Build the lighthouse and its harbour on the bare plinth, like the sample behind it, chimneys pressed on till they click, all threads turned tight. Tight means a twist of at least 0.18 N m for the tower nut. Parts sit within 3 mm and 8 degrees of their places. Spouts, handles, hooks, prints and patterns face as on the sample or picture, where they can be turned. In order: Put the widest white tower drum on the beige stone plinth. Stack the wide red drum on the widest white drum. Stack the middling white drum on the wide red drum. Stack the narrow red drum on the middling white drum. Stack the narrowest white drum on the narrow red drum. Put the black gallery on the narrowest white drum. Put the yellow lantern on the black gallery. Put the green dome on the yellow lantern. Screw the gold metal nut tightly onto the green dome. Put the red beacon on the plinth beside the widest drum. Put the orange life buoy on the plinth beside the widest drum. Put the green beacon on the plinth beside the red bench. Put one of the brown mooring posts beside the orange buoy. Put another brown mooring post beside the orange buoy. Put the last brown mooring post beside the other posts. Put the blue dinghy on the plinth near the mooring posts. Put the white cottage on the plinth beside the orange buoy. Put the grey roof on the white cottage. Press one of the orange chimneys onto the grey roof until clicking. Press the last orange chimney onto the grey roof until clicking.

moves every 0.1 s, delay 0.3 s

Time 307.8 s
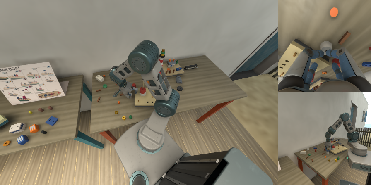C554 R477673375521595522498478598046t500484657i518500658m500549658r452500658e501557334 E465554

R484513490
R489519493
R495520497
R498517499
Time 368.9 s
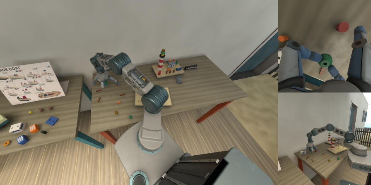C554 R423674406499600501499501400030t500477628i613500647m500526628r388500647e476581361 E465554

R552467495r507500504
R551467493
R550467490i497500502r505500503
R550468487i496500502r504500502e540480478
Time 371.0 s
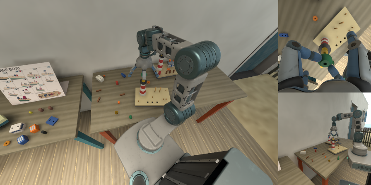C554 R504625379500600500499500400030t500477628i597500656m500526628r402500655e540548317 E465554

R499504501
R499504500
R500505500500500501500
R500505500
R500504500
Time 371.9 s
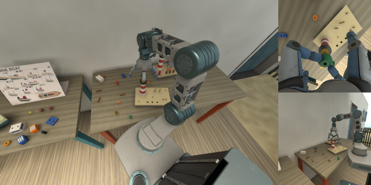C554 R504628379499600500499500400030t500477628i597500656m500526628r402500655e539548318 E465554

R500507500
R500515500
R500517500
R500514500
hold
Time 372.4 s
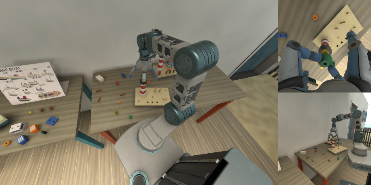C554 R504630379499600500499500400030t500477628i597500656m500526628r402500655e539548318 E465554

R500502500
hold
hold
Rt500501502m500496500r501500501
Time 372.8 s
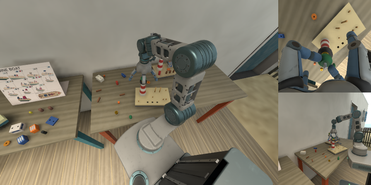C554 R504635379499600500499500400030t500477628i597500656m500526628r402500655e538548319 E465554

Rt500489517i499500500m500509517r502500501
Rt500467529i497500501m500537531r503500501
Rt500443527i497500501m500558528r503500501
Rt500443512i497500501m500553515r503500501
Rm500533502
hold
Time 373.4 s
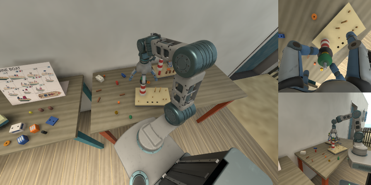C554 R504635379499600500499500400071t500455652i596500657m500545651r405500656e539548319 E465554

Rm500509498
hold
R500493499t500511500i488500500m500491499r513500500
R499481499m500489499
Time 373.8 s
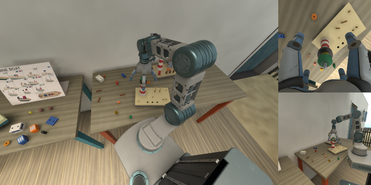C554 R504635379499600500499500400160t500407658i593500657m500588659r406500657e538548319 E465554

R490482492t500510499i489500500m500490499r512500500
R473495479t500510499i489500499m500490499r511500499
R461509469t500511500i489500500m500488500r512500500
R457519466t500512500i489500500m500488500r512500500
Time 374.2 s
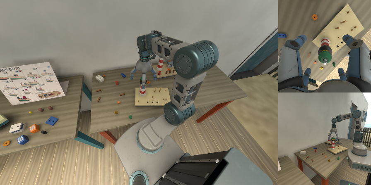C554 R503630379499600500499500400146t500417658i583500658m500582658r418500658e539548318 E465554

R457524466t500512500i488500500m500488500r512500500
R457525466t500511500i489500500m500488500r512500500
R457525465t500511500i489500500m500488500r512500500e478505506
R457525465500500500500t500512500i488500500m500488500r512500500
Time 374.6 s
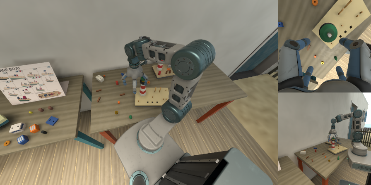C554 R487635366499600500499500400120t500431658i571500658m500569657r431500658e536547317 E465554

R458525465t500512500i488500500m500488500r512500500
R457527467t500512500i488500500m500488500r512500500
R462532470t500512500i488500500m500488500r512500500
R469538474t500513500i488500500m500488500r512500500
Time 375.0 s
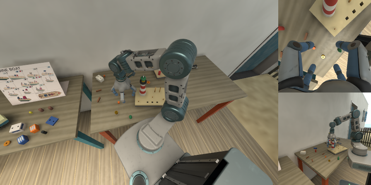C554 R468646351500600501499501400091t500445658i557500658m500555658r445500658e527549320 E465554

R477542482t500506500i487500500m500489500r511500500
R486542490t500506500i494500500m500495500r505500500e471516503
R494536496i494500500m500496500r504500500
R499528499t500506498i493500498m500493498r507500498
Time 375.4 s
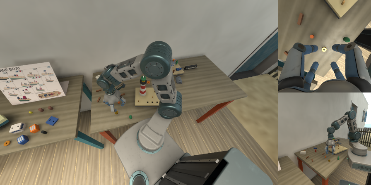C554 R453661338501600500499500400062t500461658i543500658m500541658r459500658e511552323 E465554

R500518501t500501500i498500500m500499500r501500500
Rm500499500r501500500
Rm500501501r499500501
hold
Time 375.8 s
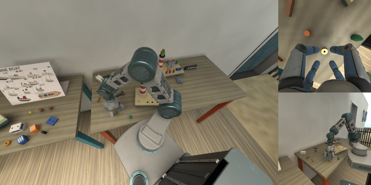C554 R450676336500600500499500400049t500466657i534500657m500534657r466500657e499559324 E465554

hold
hold
R500507500t500506500i494500500m500494500r506500500
R500514500
R500517500500499499500t500506500i494500500m500494500r506500500
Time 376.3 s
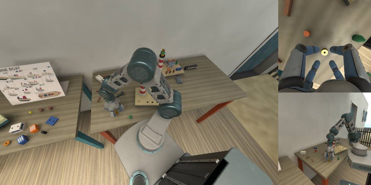C554 R450676336500600500499500400051t500465658i535500658m500535658r465500658e499559325 E465554

R500515500t500506500i494500500m500494500r506500500
R500510500t500506500i494500500m500494500r506500500
R500506500t500506500i494500500m500494500r506500500
R500503500t500506500i494500500m500494500r506500500
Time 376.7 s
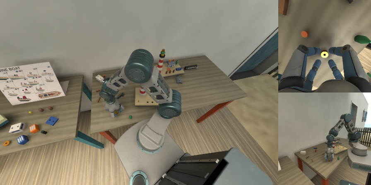C554 R450681336500600500500500400040t500470658i530500658m500530658r470500658e496561325 E465554

Rt500506500i494500500m500494500r506500500
Rt500506500i494500500m500494500r506500500
Rt500502499i498500499m500498499r501500499
Rt500506497i492500496m500491496r508500496
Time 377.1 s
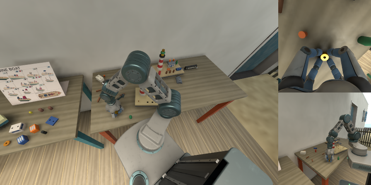C554 R450684336500600500500500400026t500478658i523500658m500523658r477500658e494563326 E465554

Rt500510494i485500492m500485492r515500492
Rt500513493i481500490m500480490r519500490
hold
Rm500481490
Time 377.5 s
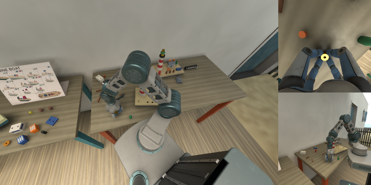C554 R450684336500600500500500400022t500480658i521500658m500521658r479500658e494563326 E465554

hold
Rt500511495
hold
hold
R500486500
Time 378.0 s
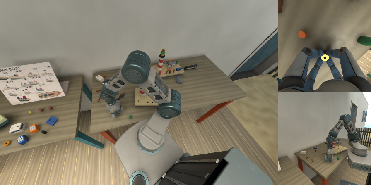C554 R450684336500600500500500400020t500482657i520500657m500520657r481500657e494563326 E465554

R501471501
R505456504
R511448509
R520447516e544483492
R529450523
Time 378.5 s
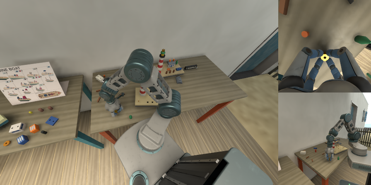C554 R451678336500600500500500400020t500481657i520500657m500520657r481500657e498560325 E465554

R536454528
R539460531
R540462533
R541462533
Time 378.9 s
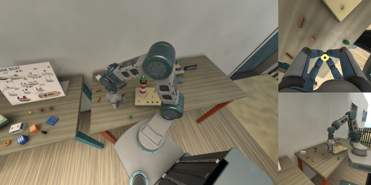C554 R459656343500600500500500400020t500481657i520500657m500520657r481500657e516552322 E465554

R541462533
R541462533
R540462532
R539464531
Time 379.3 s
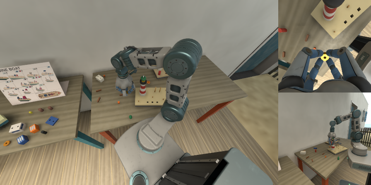C554 R476639356500600500500500400020t500481657i520500657m500520657r481500657e531548318 E465554

R536469529
R531477526
R523492519
R515504512
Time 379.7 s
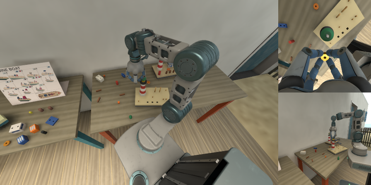C554 R493622370500600500500500400020t500481657i520500657m500520657r481500657e539547315 E465554

R507505506
R502502502i482501491r517501492
hold
R500500500
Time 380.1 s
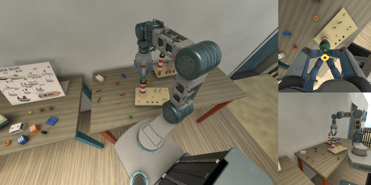C554 R503618378500600500500500400020t500481657i520500657m500520657r481500657e540547316 E465554

hold
hold
R500501500
R500503501499501501500
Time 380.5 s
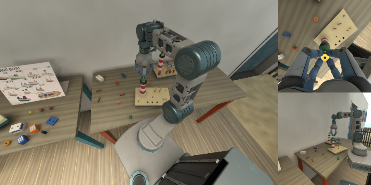C554 R504618379500600500500500400020t500481657i520500657m500520657r481500657e539547316 E465554

R500504501i482501490m501481490r517501491
R500505501
R500505500i482501490r517501491
R500504500i482501491r517501491
R500504500i482501491m501481490r517501491
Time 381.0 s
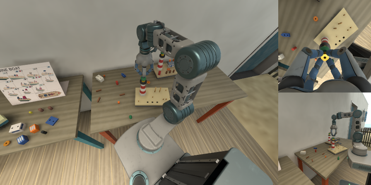C554 R504620379500600499499499400020t500481657i520500657m500520657r481500657e539548317 E465554

R500505500i482501491m501481490r517501491
R500505500i482501491m501481490r517501491
R500505500i482501491m501481490r517501491
R500503500i482501491m501481490r517501491
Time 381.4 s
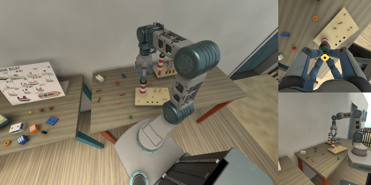C554 R504622379500600499499499400020t500481657i520500657m500520657r481500657e539548317 E465554

Rt500510495i482501491m501481490r517501491
Ri482501491r517501491
Ri482502491m501480490r517502491
Ri482502491m501480490r517502491
Ri482502491m501481490r517502491
Ri482502491m501481490r517502491
Ri482502491m501481490r517502491
R500500501500509500500i483502491r516502491
R500500501500530500500t500509496i484502492m501482491r516502492
R501500501500546500500i484502492m501482491r515502492
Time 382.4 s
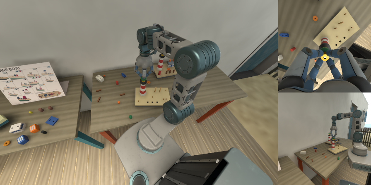C554 R504623379500600499499499400019t500482657i520500657m500520657r481500657e539548317 E465554

R501500500500551500500i485502492m501483491r515502492
R501500500500552499500i485502492m501483491r515502492
R501500500500552499500t500508496i485502492m501483491r515502492
R501500500500552500500i485502493r515502493
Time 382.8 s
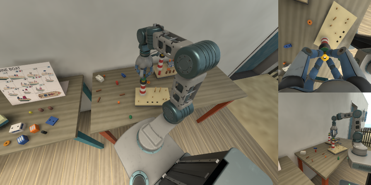C554 R504623379499600499453499412020t500482657i520500657m500520657r481500657e539547317 E465554

R501500500500552500500i485502493r515502493
R500500500499552500500i485502493r515502493
R500500500499552500500i485502493r515502493
R500500500500552500500i485502493r515502493
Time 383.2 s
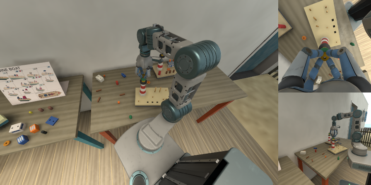C554 R505623379500600500408500461020t500482657i520500657m500520657r481500657e539547317 E465554

R500500499500552500500i485502493r514502493e502501500
R500500499499551500500i485502493r514502493
R500500499499551500500i485502493r515502493
R500500499499552500500i485502493r515502493
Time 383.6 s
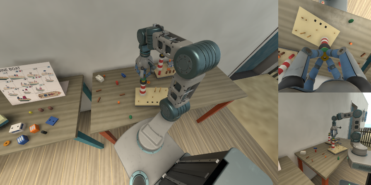C554 R504623379499600500411500546020t500481657i520500657m500520657r481500657e539547316 E465554

R500500499500552500500i486502493r515502493
R500500499500552500500i485502493r515502493
R499500499500552500500i485502493r515502493
R499500500499551500500i485502493r514502493
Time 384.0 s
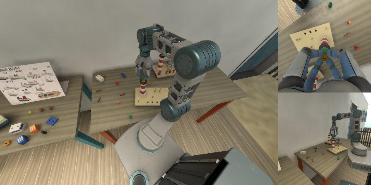C554 R504623378499600499460500592020t500481657i520500657m500520657r481500657e539547316 E465554

R499500500499551500500i486502493r515502493
R499500500500552500500i486502493r515502493e501500501
R499500500500552500500t500508497i486502493r515502493
R499500500500551500500i486502493r515502493
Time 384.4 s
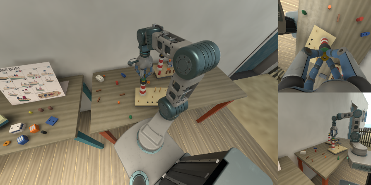C554 R504623378499600500536501593020t500481657i520500657m500520657r481500657e538547316 E465554

R499501500499551500500i485502493r515502493
R499500500500552500500i486502493r515502492
R499500501500552500500i486502493m500484492r515502492
R499501501500552500500i486502493r515502492
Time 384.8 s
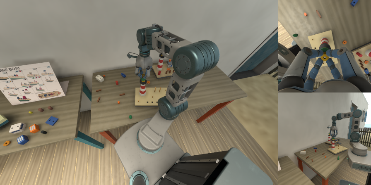C554 R504623379500600500591501541020t500481657i519500657m500520657r481500657e537547316 E465554

R499501501500552500500i486502493r515502492e499500501
R499500501500542499500i486502493r515502493
R500500501500521500500i485502493r515502493
R499500501500506500500i486502493r515502493
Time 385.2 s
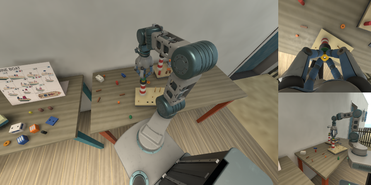C554 R504623379499600499594501465020t500481657i520500657m500520657r481500657e536547315 E465554

Ri486502493r515502492
Ri486502493r515502492
Rt500505498i492501496m500491496r508501496
R499501501500499500500t500501500i499500500m500499500r501500500
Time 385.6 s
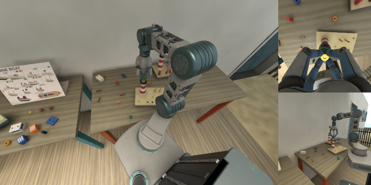C554 R504623379500600499573500432020t500481657i520500657m500520657r481500657e536547316 E465554

R499501501500489500500t500498500i502500500m500502500r498500500
R500501500500468500500t500496500i504500500m500503500r496500500
R500501500500452500500t500493500i506500500m500505500r494500500
R500500500500446501500t500494500m500505499r494500500
R500499500500446501500i503500500m500503500r497500500
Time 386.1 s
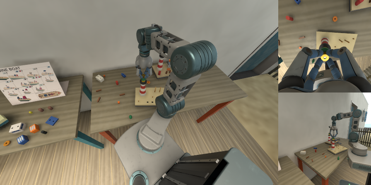C554 R504623379500600499581500442024t500480657i522500658m500523658r479500657e536547316 E465554

R501500500500446500500
R500500500500446500500m500499500
R500500500500446501500m500499500
R500500500501446501500
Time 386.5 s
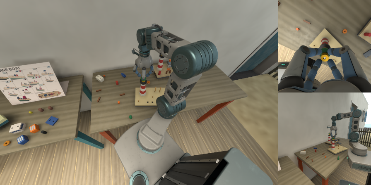C554 R504624379499600499600501507034t500474657i526500657m500527657r474500657e536547316 E465554

R500500500501446500500
R500500500500446500500
R500500500500446500500
R501500500500446500500
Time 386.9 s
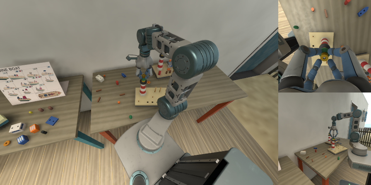C554 R504624379499600500555501584034t500473657i527500657m500526657r474500657e537547316 E465554

R500500499500446500500
R499500500500446500500
R500500500500446500500
R501500500501446500500
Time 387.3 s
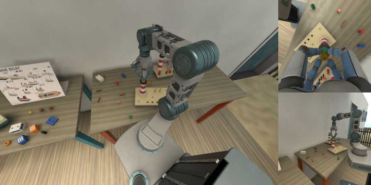C554 R504624379499600499487500599034t500473657i527500657m500526657r474500657e538547316 E465554

R500500500501446500500
R500500500500446500500
R500500500500446500500
R500500500500446500500e504501502
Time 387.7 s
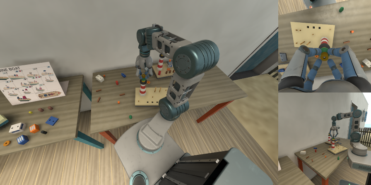C554 R504624379500600500419500558034t500473657i527500657m500526657r474500657e538547316 E465554

R500499499500447500500
R500500499500446500500
R499500501501446501500
R500500500501446501500
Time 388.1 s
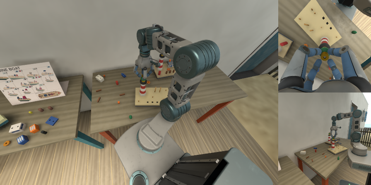C554 R504624379500600499402500481034t500473657i527500657m500526657r474500657e539547317 E465554

R501500499500446500500
R500500500500446500500
R499500501500446500500
R501500500501457500500
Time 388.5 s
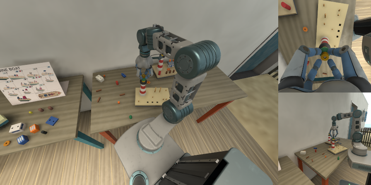C554 R504624379499600500446499416034t500473657i527500657m500526657r474500657e539547317 E465554

R500500500501478500500
hold
R500500500500499500500
hold
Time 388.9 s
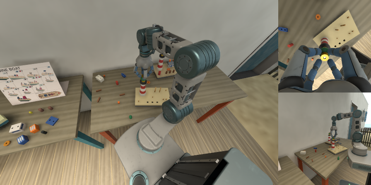C554 R504624379500600499518499402034t500473657i527500657m500526657r474500657e539547317 E465554

hold
Rt500505500i495500500m500495500r505500500
hold
R500500500500501500500t500505500i495500500m500495500r505500500
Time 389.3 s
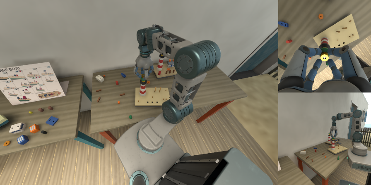C554 R504624379500600500524500403034t500473657i527500657m500526657r474500657e539547317 E465554

R499500500500505500500t500505500i495500500m500495500r505500500
R499500500500523500500t500505500i495500500m500495500r502500500
R500500500500542500500t500501499i498500499m500498499r502500499
R500500500499552500500t500504497i493500496m500492496r507500496
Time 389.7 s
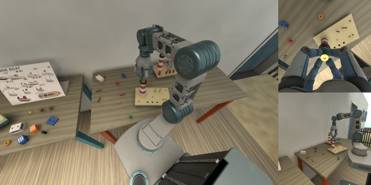C554 R504624379500600500523500403024t500478658i522500657m500522658r478500658e539547317 E465554

R500500500499554500500t500507496i488500493m500487493r512500494
R500500500500555500500t500509495i485500492m500485492r515500493
R500499500500555500500i486500493r513500494e502502500
R500499500500555500500
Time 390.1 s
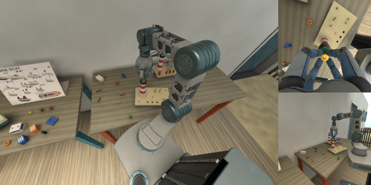C554 R504624379499600499461499408020t500480657i520500657m500520657r480500657e539547317 E465554

R500499500500554500500t500508497
R500499500499554500500
R500499500499555500500
R500499500499555499500
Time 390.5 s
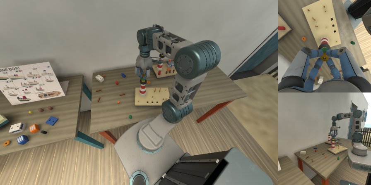C554 R504624379499600500406499466019t500481656i519500656m500519657r481500657e539547317 E465554

R500499500500555499500
R500499500500554500500
R500499500500554500500
R500499500500555500500e502500501
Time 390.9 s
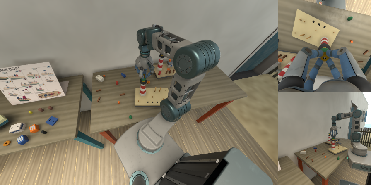C554 R504624379500600499411500545019t500481657i519500657m500519657r481500657e539547317 E465554

R500499500500555500500
R500499500500555501500
R500499500499555500500
R500499500500554500500
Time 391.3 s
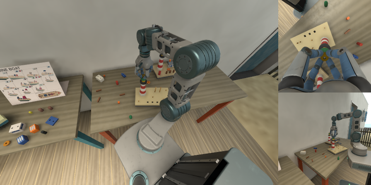C554 R504624379500600500472500596019t500481657i519500657m500519657r481500657e539547316 E465554

R500499500500554500500
R500499500500555500500
R500499500500555500500
R500499500500554500500
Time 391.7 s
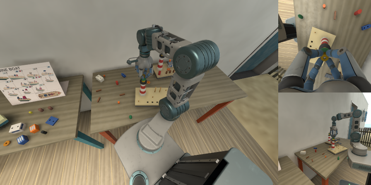C554 R504624379500600499560501580019t500481657i519500657m500519657r481500657e538547316 E465554

R500499500500554500500
R500499500500555500500e501500500
R500499500500555500500
R500499500500554500500
